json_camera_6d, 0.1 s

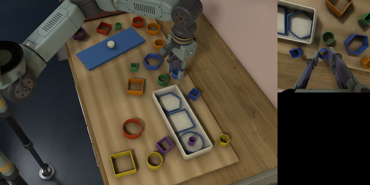R 133 -77 1006, -1 60 80, -55 -67 50, 29. Base. Camera 1727, 1 -60 -80
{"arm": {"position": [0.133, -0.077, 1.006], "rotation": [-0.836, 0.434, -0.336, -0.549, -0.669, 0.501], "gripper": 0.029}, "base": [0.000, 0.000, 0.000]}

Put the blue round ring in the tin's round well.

{"arm": {"position": [0.135, -0.080, 0.975], "rotation": [-0.836, 0.434, -0.336, -0.549, -0.669, 0.501], "gripper": 0.026}, "base": [0.000, 0.000, 0.000]}
